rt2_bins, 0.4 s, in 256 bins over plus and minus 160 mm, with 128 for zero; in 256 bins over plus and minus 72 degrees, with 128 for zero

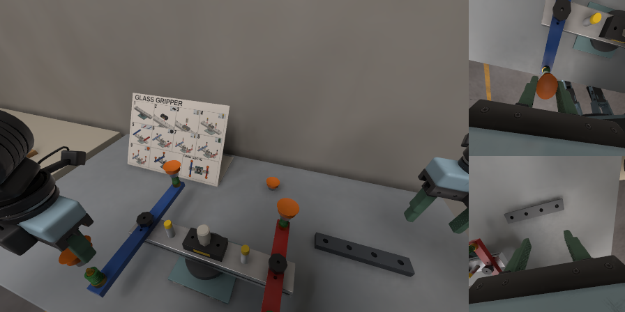R 400 -377 220, 0 0 -100, -33 -94 0, 62. L 346 265 214, 0 0 -100, -31 -95 0, 34. Base. Camera 187 0 535, 79 0 -61, 0 -100 0

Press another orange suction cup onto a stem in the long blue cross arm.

0 128 128 128 128 128 128 111 124 129 124 128 128 128 187 128 128 128
